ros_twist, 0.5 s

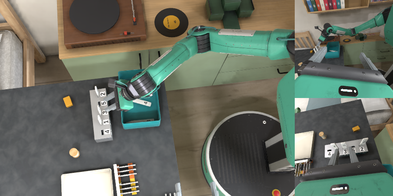R 788 -131 154, 69 9 -71, 13 -99 -1, 32. L 488 205 295, 5 -98 -17, -97 -1 -26, 110. Camera 644 269 1338, -1 -33 -94, -100 4 0

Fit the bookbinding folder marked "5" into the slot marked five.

right_twist: {linear: {x: 0.068, y: 0.009, z: -0.068}, angular: {x: 0.02, y: 0.00, z: 0.00}}
right_gripper: {position: 0.032}
left_twist: {linear: {x: 0.000, y: 0.000, z: 0.000}, angular: {x: 0.00, y: 0.00, z: 0.00}}
left_gripper: {position: 0.110}
